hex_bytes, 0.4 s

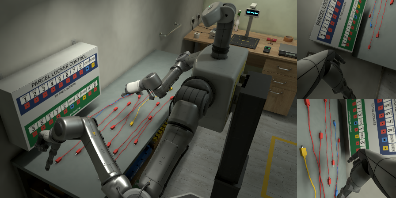R -70 871 1339, -5 77 64, -100 0 -9, 71, tips 9 -9 133, 17 110 134, 7 47 80, -10 43 71. L -377 767 721, -38 89 -26, 56 0 -83, 72, tips 9 9 133, 16 -110 135, 7 -47 80, -11 -44 71. Base. Camera 1028, 2 56 83, 100 -3 0

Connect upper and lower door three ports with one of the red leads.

84292891D8E17FE8FC8FD81E8B18017F97517FF8008008008008008009B45E396175A7786EE8B281D75E8038018B3803800800800800800800800800800
